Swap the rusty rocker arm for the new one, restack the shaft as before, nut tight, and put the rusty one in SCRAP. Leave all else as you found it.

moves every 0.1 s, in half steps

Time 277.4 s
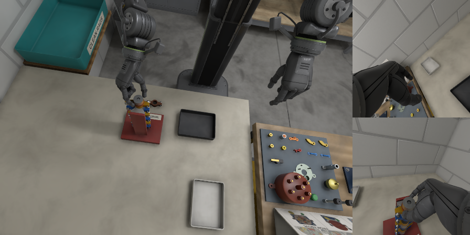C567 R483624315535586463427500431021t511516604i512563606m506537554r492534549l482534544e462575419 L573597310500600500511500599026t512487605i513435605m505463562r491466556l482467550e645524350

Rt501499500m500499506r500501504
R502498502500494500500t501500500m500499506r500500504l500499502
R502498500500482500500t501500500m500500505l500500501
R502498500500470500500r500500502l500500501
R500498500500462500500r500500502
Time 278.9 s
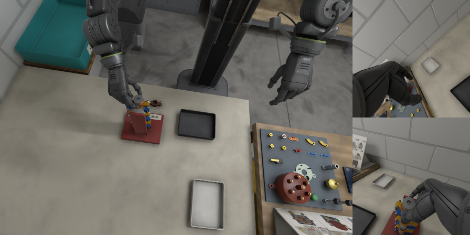C567 R483624315550587493486500401021t512516604i512563606m506536562r492534556l482533549e462573415 L573597310500600500511500599026t512487605i513435605m505463562r491466556l482467550e645524350

hold
hold
R504498502t500505500i500493499
hold
Ri500494500
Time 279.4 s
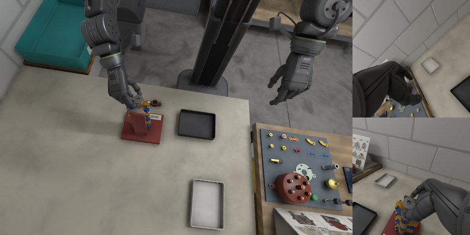C567 R483624315550586494489500401016t512519604i512559605m506536562r492534556l482533549e463574414 L573597310500600500511500599026t512487605i513435605m505463562r491466556l482467550e645524350

Rt500499500i500499500
Rt501506499i501494499r500500499
Rt502512497i502488496m500500497r500500497l500500498
Rt502517496i503484495
hold
R502498504500506500500i502484496m500500497r500500498l501500498
R502498504500518500500t502516496r500500498
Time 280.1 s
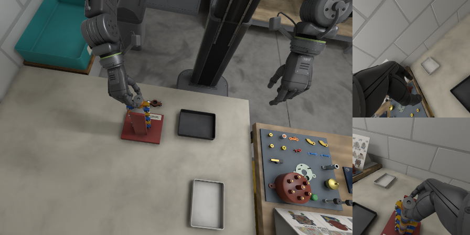C567 R483624315550586494487500401014t512521604i514557605m506537558r492534552l482533547e462574414 L573597310500600500511500599026t512487605i513435605m505463562r491466556l482467550e645524350

R502498504500530500500m500500497r500500498l500500498
R504498506500538502500m500500497r500500498l500500498
R504498506500544502500
R504500506500546500500i501484495m500500498r500500498l500501498
R502498506500546500500
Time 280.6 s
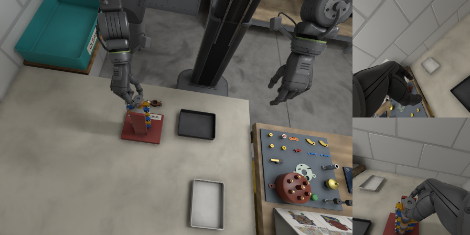C567 R483624315546587481461500408013t510521604i514558606m506537554r492534549l482534544e461571418 L573597310500600500511500599026t512487605i513435605m505463562r491466556l482467550e645524350

R502498506498546500500
R504498506498546500500t506515496m500501499r500501498l500501499
R504498506498546500500
R504498504498544500500
R504498504500540500500
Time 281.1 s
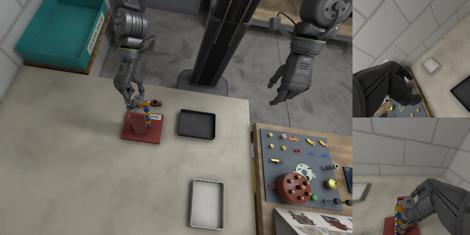C567 R483624315538587468436500423013t510522604i513558606m506538553r492535547l482535543e461572419 L573597310500600500511500599026t512487605i513435605m505463562r491466556l482467550e645524350

R504498504500532500500m500500499r499501499
hold
Rt509514497
hold
hold
hold
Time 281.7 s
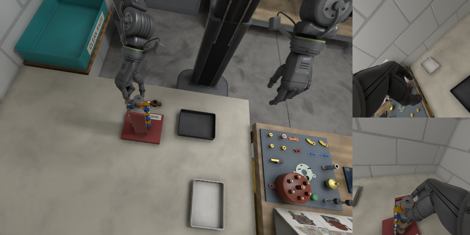C567 R483624316534587464427500431013t510522604i513557605m506538552r491536547l482535543e461574419 L573597310500600500511500599026t512487605i513435605m505463562r491466556l482467550e645524350

Rt504507499i501492498
Rt500500499i500499500
Rt500499500i500501500
Rt501498500i500501500
R504498500t501498500i500502500
Rt501498500i500502500
Rt501495501i500505500m500499504r500500502l500499503
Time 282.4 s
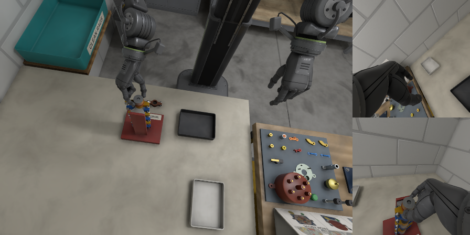C567 R483624315534587464428500431018t510518604i512561606m506538552r491536547l482535543e462574419 L573597310500600500511500599026t512487605i513435605m505463562r491466556l482467550e645524350

Rt502496501m500499505r500499503
Ri500502500m500500505r500498506l501498505
Rm500500505r500500504l500500503
R502498504494500496500m499500505r500500503l500500502
R502500504486500487500r500500502l500500501
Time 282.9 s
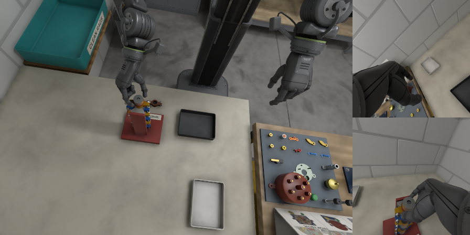C567 R483624315535587464428500431023t512515605i512564606m506537559r491535552l482534548e461574419 L573597310500600500511500599026t512487605i513435605m505463562r491466556l482467550e645524350

R500502506477500477500r500500502l500500501
R498502506469500471500m500500501
R498502506465500469500i500501500r500500501l501500501
R498502506465500467500
R500504506465500467500t500499500r500499501
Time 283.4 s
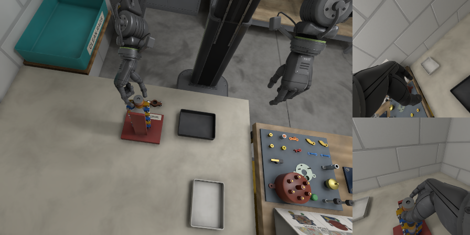C567 R483624315549570448427500431024t512514605i512565606m505536562r491534554l482534549e461574425 L573597310500600500511500599026t512487605i513435605m505463562r491466556l482467550e645524350

R502504506465500467500
R502506506467500469500l500499501
R500506508471500473500t501500500
R500504508479500479500
R498502506486500487500
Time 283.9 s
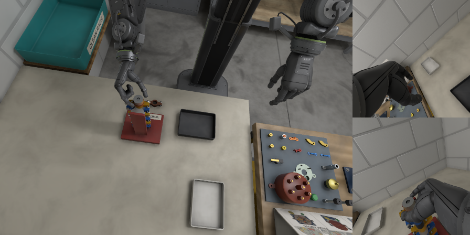C567 R483625316561546436428500431024t512514605i512565606m505536562r491534555l482533550e464583431 L573597310500600500511500599026t512487605i513435605m505463562r491466556l482467550e645524350

R500500504492500494500
hold
hold
hold
hold
hold
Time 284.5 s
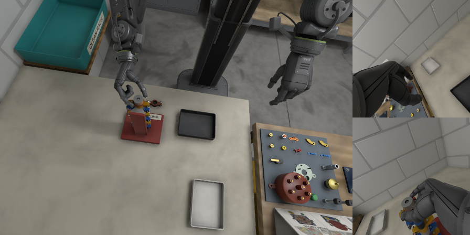C567 R483625316563542435428500431024t513514605i512565606m505536562r491534555l482532550e465586432 L573597310500600500511500599026t512487605i513435605m505463562r491466556l482467550e645524350

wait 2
R504498502498502500500
R504496502t500503500i500496500
Rt500509500i500491500
Rt500506499i501493499
R502498502t502524493i503477493m500500498r500500498l500501498
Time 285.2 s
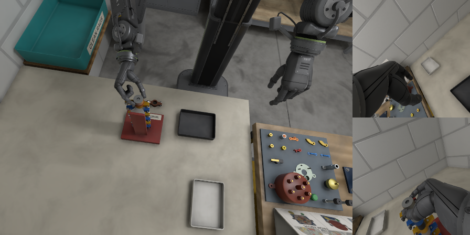C567 R483625316562542434427500432014t513521604i513558605m505536562r491534555l482533550e465587432 L573597310500600500511500599026t512487605i513435605m505463562r491466556l482467550e645524350

Rt500504499i501494499m500500501r501500500l501500500
Rt502524492i504474491m500500499r500500499l501500499
Rt505542477i508459475m500500498r500500498l500500498
Rt508549466i509453463l500500498
R502496504500502500500i506454463m500500497r500500498l501500498
R502498506500514500500i509453463m500500497r500500498l501501498e506510504
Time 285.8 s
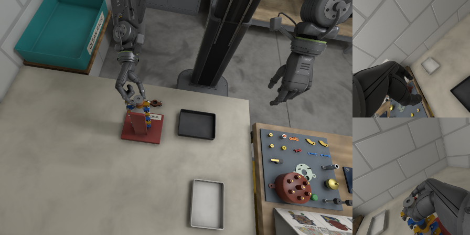C567 R484625315562542434427500431010t512525603i514559604m505536559r492533553l482533547e465587432 L574597310500600500511500599026t512487605i513435605m505463562r491466556l482467550e645524350

R500498504500526500500t508545469r500500498
R498498504500538500500t509543470i511449463m500500497r500500498l500500498
R498498506500546500500
R498498506500550500500t509542471m500500498r500500498l500500498
R500500504500552500500m500500498r500501498
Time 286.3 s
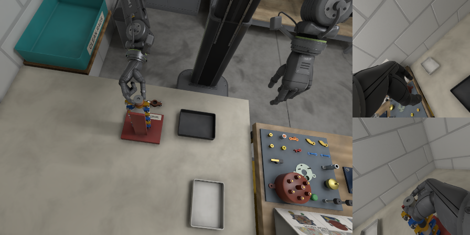C567 R484625316546542422414500449009t511527603i513561604m505537555r492533550l482533545e470595435 L574597310500600500511500599026t512487605i513435605m505463562r491466556l482467550e645524350

R502498504500552502500
R502500504500550502500
R500500502500548500500t511542471m500501499r500501499l500501499
R500500502500542500500
R498498502500530500500
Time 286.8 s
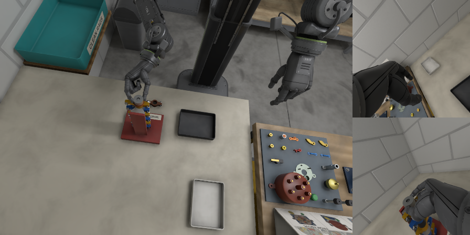C567 R484625316520542412402500479010t511527602i513561604m505537553r492535548l482534543e481608433 L574597310500600500511500599026t512487605i513435605m505463562r491466556l482467550e645524350

hold
Ri512450464r499501499
hold
hold
hold
Rt505525489i505470489
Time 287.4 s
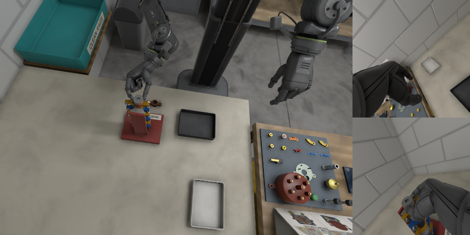C567 R484625317513542410401500486009t511527603i512560603m505538553r491536547l482535543e484611432 L574597310500600500511500599026t512487605i513435605m505463562r491466556l482467550e645524350

Rt501500500i500499500
Rt500499500i499501500
Rt500500499i499503499
Rt501501499i500503500
Rt501501499i500503500
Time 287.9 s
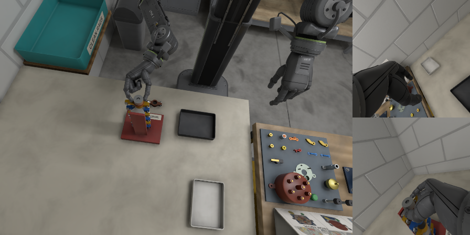C567 R484625316513542410401500486015t510521603i512562603m505538553r491536547l482535543e484611432 L573597310500600500511500599026t512487605i513435605m505463562r491466556l482467550e645524350

Rt502491500i500508501m500499503r500499503l500500502
Rt502489501i500506501m500500505l500499503
Rt502489502m500500505r501498504l500499505
Rt501496501i500499501m500500505r500499504
Rm500500504r500500503
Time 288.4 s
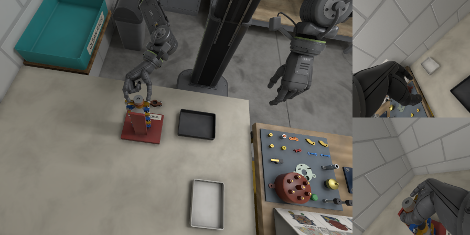C567 R483625316513542410401500486029t513510604i512568605m505537559r492534552l482534548e484611431 L573597310500600500511500599026t512487605i513435605m505463562r491466556l482467550e645524350

Rt500502500m500500504r500500503l500500501
Rm500500502l500500501
Rr500500502
hold
Rr500500501l501499501
R502496504l501500501
R504484512l501500501
R505470526500498502500
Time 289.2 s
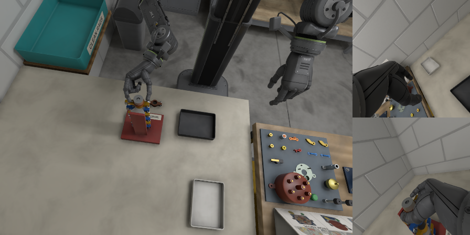C567 R483624316513542410401500486027t513512604i512567605m505537562r492534555l482533550e484611432 L573597310500600500511500599026t512487605i513435605m505463562r491466556l482467550e645524350

R506462546506490506500
R508462564512482510500e444442550
R509476574517474515500e432420559
R509490576521470517500e430406559
R511512568523466519500e438404550
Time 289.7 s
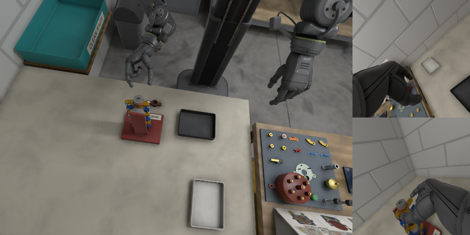C567 R484619328520550416403495475027t513512604i512567605m505537562r492534555l482533550e474600442 L573597310500600500511500599026t512487605i513435605m505463562r491466556l482467550e645524350

R510528558525464521500
R508548544525464521500
R507564532525464521500
R503574522525464521500
R503580518525466521500t500501500i500499500
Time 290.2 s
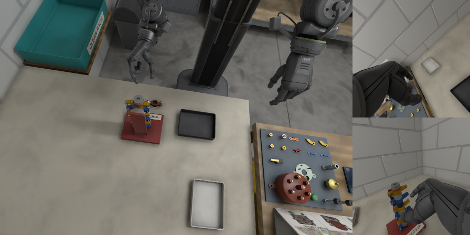C567 R486629337530567432414488450027t513512604i512567605m505537562r492534555l482533550e466586447 L573597310500600500511500599026t512487605i513435605m505463562r491466556l482467550e645524350

R501582518525466519500e487478479
R503582516525466519500e489484476
R503582516525464519500e491490472
R503582516525464521500e495498470
R503582516525464521500e497502470
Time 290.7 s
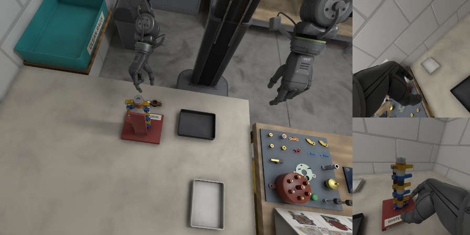C567 R487647340534581453430488429026t513513604i512566605m505537562r492534555l482533550e464584442 L573597310500600500511500599026t512487605i513435605m505463562r491466556l482467550e645524350

R503580516525466521500e499506466
R503582516525466521500
R505582516525466521500
R505582514525464521500
R505580514523466519500
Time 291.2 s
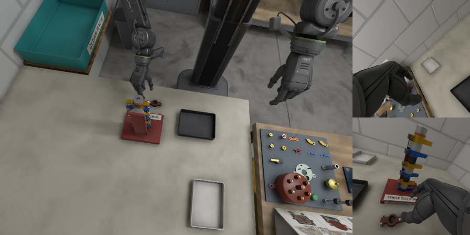C567 R487662344531591473448493415026t513513604i512566605m505537562r492534555l482533550e465586436 L573597310500600500511500599026t512487605i513435605m505463562r491466556l482467550e645524350

R504568512521470517500
R504554510516478513500
R504532508510484508500
R504516506506492506500
R502506504
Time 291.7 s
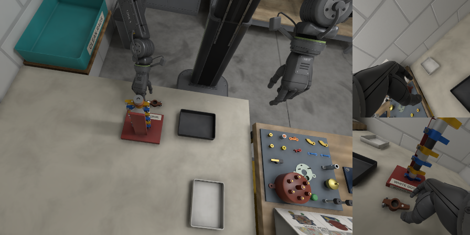C567 R487675346525596490465499406026t513513604i512566605m505537562r492534555l482533550e466588430 L573597310500600500511500599026t512487605i513435605m505463562r491466556l482467550e645524350

hold
hold
hold
hold
R520504497500498500500
R534512489
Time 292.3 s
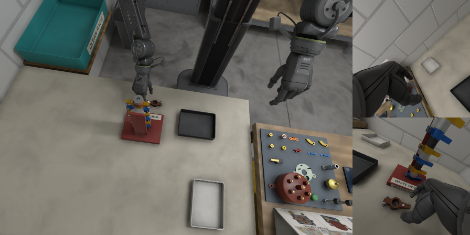C567 R487676346524597491466500406026t513513604i512566605m505537562r492534555l482533550e466589430 L573597310500600500511500599026t512487605i513435605m505463562r491466556l482467550e645524350

R544522488
R540530488500498498500
R528536493
R514534497
R506524500
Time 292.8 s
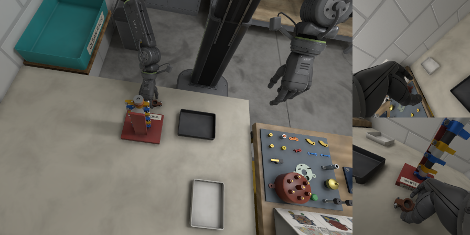C567 R494682344525596491467500406026t513513604i512566605m505537562r492534555l482533550e470595427 L573597310500600500511500599026t512487605i513435605m505463562r491466556l482467550e645524350

R504512502
hold
Rt500502500i500497500
Rt500508500i500492500
Rt500512500i501488500
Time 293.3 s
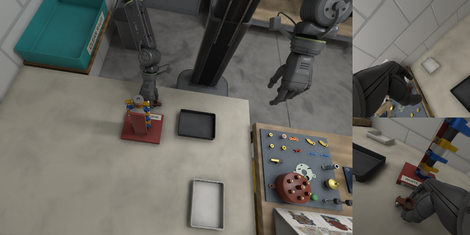C567 R494683344525596491467500406020t513517604i512561605m505537562r492534555l482533550e471597427 L573597310500600500511500599026t512487605i513435605m505463562r491466556l482467550e645524350

Rt500511500i501488500
Rt500508500i500495500
Rt500502499i500496499
Rt501507498i502490497m500500498r500500498l500500498
Rt501513496i502485495m500500497
R502496500t501514496r500500497
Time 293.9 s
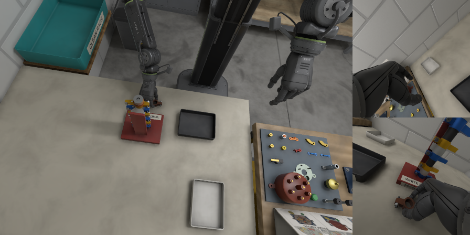C567 R494683344525596491467500406014t513520604i513556605m505537560r492534554l482533549e471597427 L573597310500600500511500599026t512487605i513435605m505463562r491466556l482467550e645524350

R502484500t502516496i502485496m500500497l500500498
R502468500r500500498
R508446498t501516496m500500497r500500498l501500498
R520430493e476462493
R549432478i502485495m500500497r500500498l500500498
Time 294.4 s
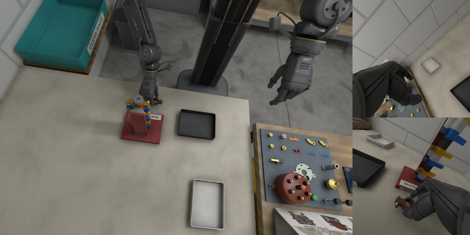C567 R495677343525596491467500406013t513521604i513556606m505537556r492534551l483533546e469593427 L573597310500600500511500599026t512487605i513435605m505463562r491466556l482467550e645524350

R579444463
R604460450t502515496m500500498r500500498l500500498
R616470444
R618482442
R620490442m500501499r500501499l500501499
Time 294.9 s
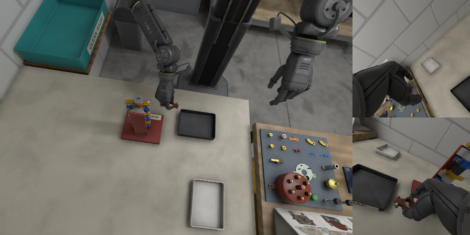C567 R513669334525596491467500406013t513521604i513556605m505537554r492533549l482533544e473598420 L573597310500600500511500599026t512487605i513435605m505463562r491466556l482467550e645524350

R620500442e573558431
R618508442
R612516446
R602522452t502516496r499501499l500501499
R575528465
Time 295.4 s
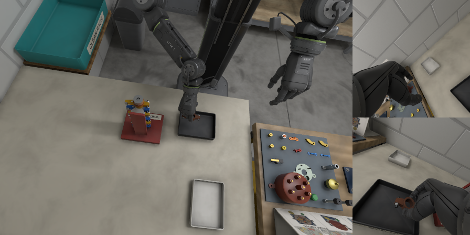C567 R536671322525596492467500406014t513521604i513556605m505538553r492535548l482535543e489609407 L573597310500600500511500599026t512487605i513435605m505463562r491466556l482467550e645524350

R547530480
R520524493
hold
R502504502
hold
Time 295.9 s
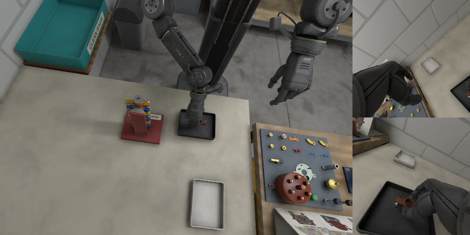C567 R542675319525596491467500406014t513521604i513556605m505538553r491535547l482535542e495612404 L573597310500600500511500599026t512487605i513435605m505463562r491466556l482467550e645524350

hold
hold
hold
R500498502
R498498502
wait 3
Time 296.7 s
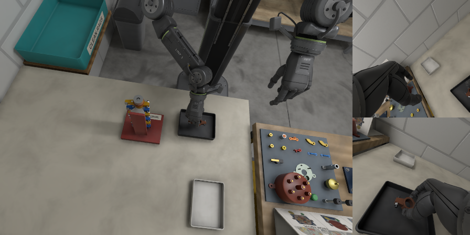C567 R541675319525596491467500406014t513521604i513556605m505538553r491535547l482535542e495612404 L573597310500600500511500599026t512487605i513435605m505463562r491466556l482467550e645524350

R502516502502502504500
R502532500502504506500
R502540502
R502536502t502512497i501489497r500501500
R502524502t500504499i500496499
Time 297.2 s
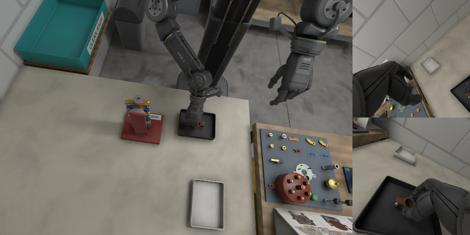C567 R542681319523597492465500406014t513521605i513556605m505538553r491536547l482535542e498614404 L573597310500600500511500599026t512487605i513435605m505463562r491466556l482467550e645524350

Rt500499500i500501500r500499500
Rt500499500r500499500
Rt500498500i501502500
Rt500498500
Rt500494500i500506500m500500501r500500501l500500501
